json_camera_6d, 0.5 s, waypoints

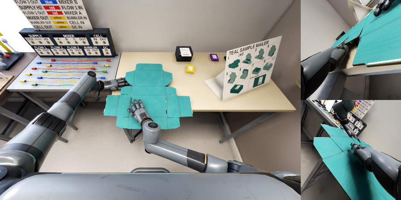R -70 108 720, -13 29 95, -36 -90 23, 29, tips 58 103 74, 33 143 96, 6 153 101, -22 144 97. L -225 -67 860, 27 34 90, -82 57 3, 28, tips 58 -103 74, 33 -143 96, 6 -152 101, -22 -144 97. Base. Head 0 55. Camera 1481, 0 -57 -82
{"right": {"position": [-0.070, 0.108, 0.720], "rotation": [-0.924, 0.313, -0.218, -0.360, -0.905, 0.228], "gripper": 0.029, "thumb": [0.058, 0.103, 0.074], "index": [0.033, 0.143, 0.096], "middle": [0.006, 0.153, 0.101], "ring": [-0.022, 0.144, 0.097]}, "left": {"position": [-0.225, -0.067, 0.860], "rotation": [0.500, 0.751, -0.432, -0.824, 0.565, 0.028], "gripper": 0.028, "thumb": [0.058, -0.103, 0.074], "index": [0.033, -0.143, 0.096], "middle": [0.006, -0.152, 0.101], "ring": [-0.022, -0.144, 0.097]}, "base": [0.000, 0.000, 0.000], "head": [0.000, 0.962]}

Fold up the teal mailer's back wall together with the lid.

{"right": {"position": [-0.072, 0.124, 0.747], "rotation": [-0.925, 0.310, -0.220, -0.358, -0.906, 0.227], "gripper": 0.029, "thumb": [0.057, 0.103, 0.074], "index": [0.034, 0.144, 0.095], "middle": [0.006, 0.152, 0.102], "ring": [-0.022, 0.144, 0.097]}, "left": {"position": [-0.225, -0.065, 0.862], "rotation": [0.498, 0.752, -0.431, -0.829, 0.558, 0.017], "gripper": 0.025, "thumb": [0.057, -0.103, 0.074], "index": [0.032, -0.138, 0.101], "middle": [0.006, -0.150, 0.103], "ring": [-0.022, -0.144, 0.097]}, "base": [0.000, 0.000, 0.000], "head": [0.002, 0.961]}
